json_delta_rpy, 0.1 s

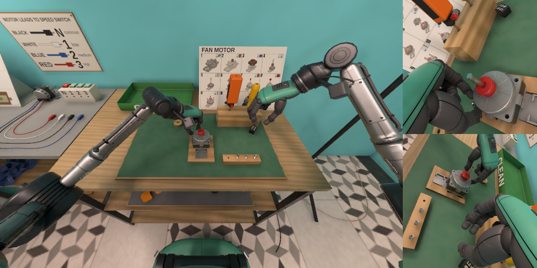R 485 -199 154, 0 0 -100, 25 97 0, 20, tips 15 29 124, 23 64 125, 6 64 125, -10 40 66, -21 39 59. L 524 28 69, 6 -3 -100, -72 69 -6, 8, tips 15 -29 124, 16 -62 126, 6 -44 71, -10 -41 63, -22 -40 57. Base. Head 0 39. Camera 148 0 455, 68 0 -74, 0 -100 0

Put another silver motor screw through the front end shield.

{}
